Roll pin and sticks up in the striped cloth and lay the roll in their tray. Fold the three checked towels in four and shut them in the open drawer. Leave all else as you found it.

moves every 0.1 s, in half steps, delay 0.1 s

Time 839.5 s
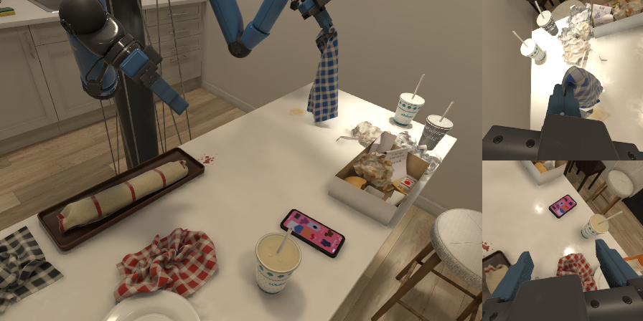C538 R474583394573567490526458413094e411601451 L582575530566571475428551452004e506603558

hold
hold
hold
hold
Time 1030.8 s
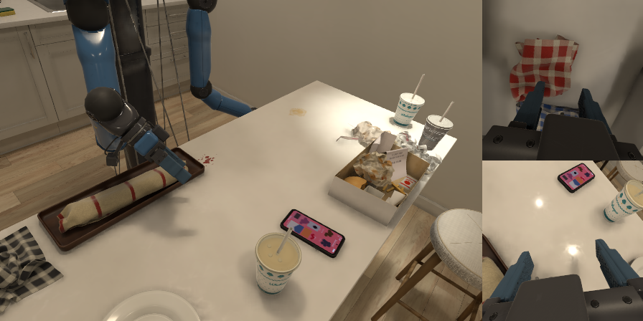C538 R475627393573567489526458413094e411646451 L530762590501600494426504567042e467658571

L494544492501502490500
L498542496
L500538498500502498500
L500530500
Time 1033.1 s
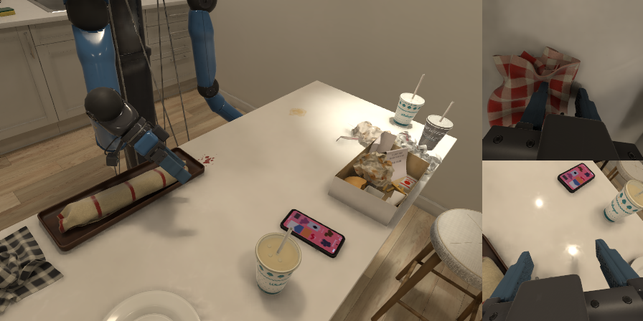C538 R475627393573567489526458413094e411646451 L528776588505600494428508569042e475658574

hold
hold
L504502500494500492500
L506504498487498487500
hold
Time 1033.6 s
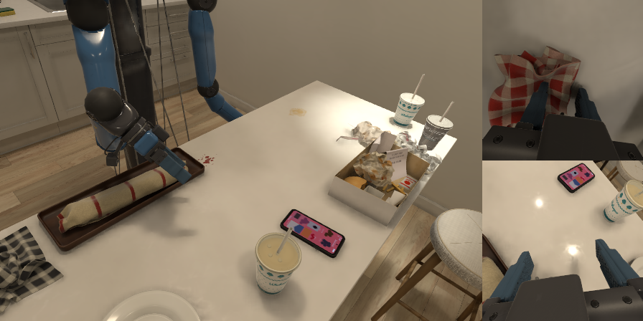C538 R475627393573567489526458413094e411646451 L529776588510599490428515568042e475658574

L500500500498500498500
hold
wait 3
L500502498
hold
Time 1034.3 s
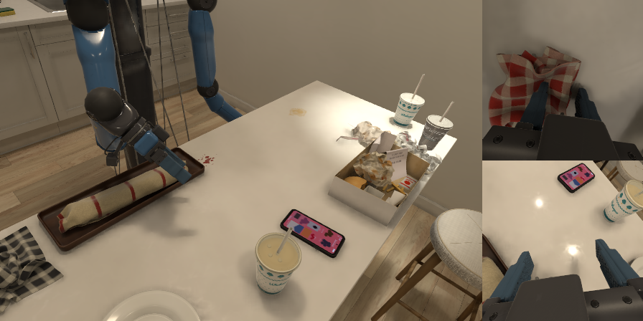C538 R475627393573567489526458413094e411646451 L529776588511599489428516568042e475658575

hold
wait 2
L500502500
L500504500
hold
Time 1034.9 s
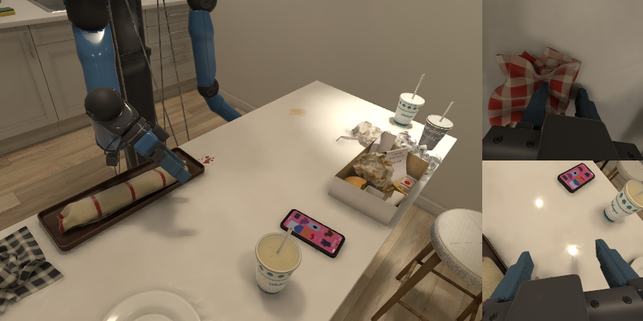C538 R475627393573567489526458413094e411646451 L529777588511599489428516568042e475658575

L500504500
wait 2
L500504498500500500495
L500506498
hold
L500506498500500500505
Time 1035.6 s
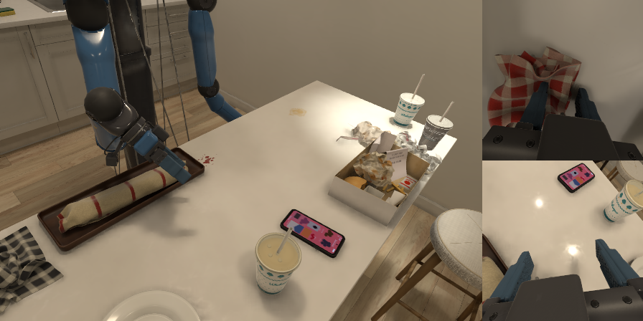C538 R475627393573567489526458413094e411646451 L529777588512599489428516568042e475658575

hold
L498504500
L500504500500500500494
L502506498
L502506496500500500489
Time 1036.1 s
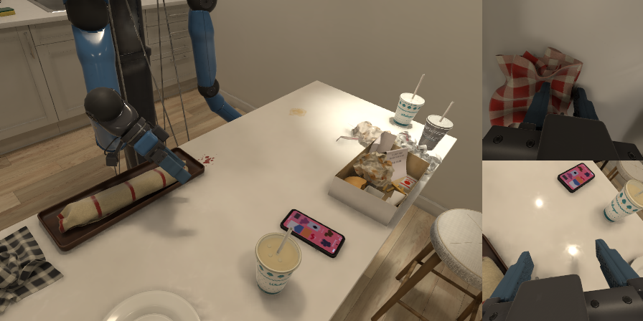C538 R475627393573567489526458413094e411646451 L529777588512599489428516568038e475658575

L504506496
L500506496500500502490
L502506496
L500506496500500502497
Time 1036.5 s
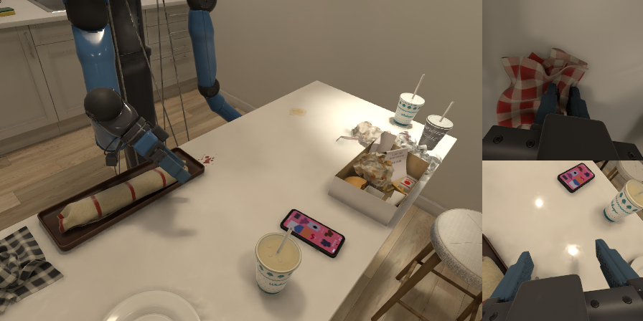C538 R475627393573567489526458413094e411646451 L531777587512599489428517568018e476657575

L500506496
L500506496500500502494
L500506494
L502506494500500502494
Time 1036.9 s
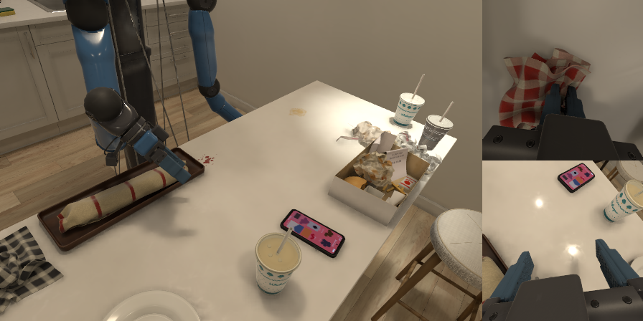C538 R475627393573567489526458413094e411646451 L531777586512599489428516568011e476657575

L502504496500500500494
L502504496
L502506496
L502506496
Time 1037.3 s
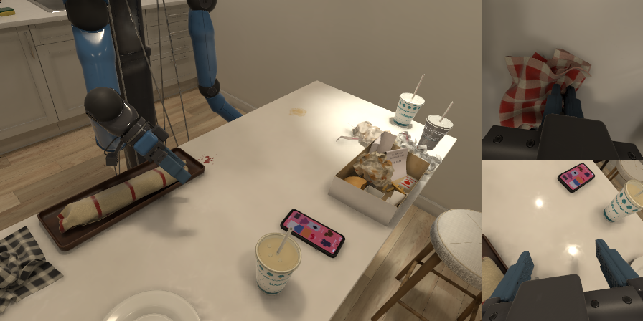C538 R475627393573567489526458413094e411646451 L532777586512599489428516568008e477657575

L502504496
L502504496
hold
hold
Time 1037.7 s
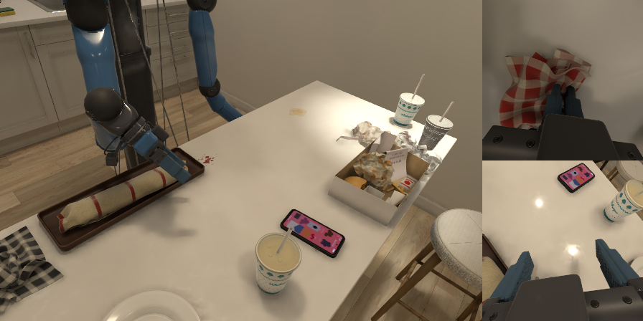C538 R475627393573567489526458413094e411646451 L532777585512599489428516568008e477657575

hold
hold
L500494500
L500486498500500502500
L502478498
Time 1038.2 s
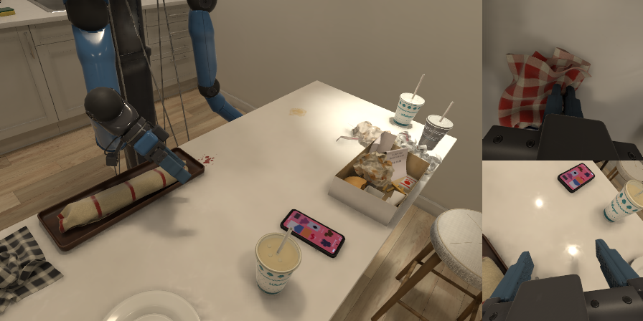C538 R475627393573567489526458413094e411646451 L532775585511599489428516568007e475658574

L506466500502500502500
L506462500
L508462500500500502500
L508464500498500502500
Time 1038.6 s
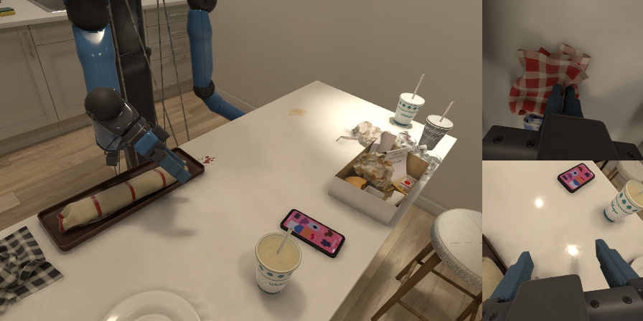C538 R475627393573567489526458413094e411646450 L534767585510599490428514568007e469658572

L510464499
L506472500498500502500
L504480500
L504488500
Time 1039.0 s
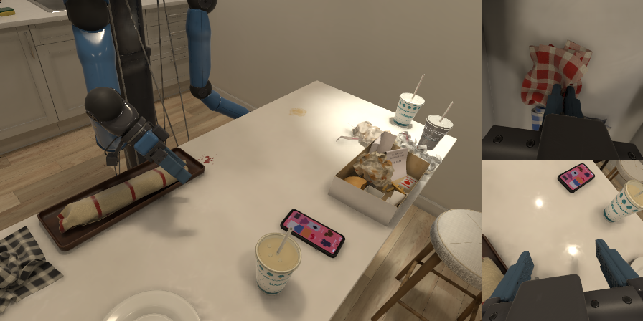C538 R475627393573567489526458413094e411646451 L535761585509599489428514568007e467658571

hold
hold
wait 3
L502500502
hold
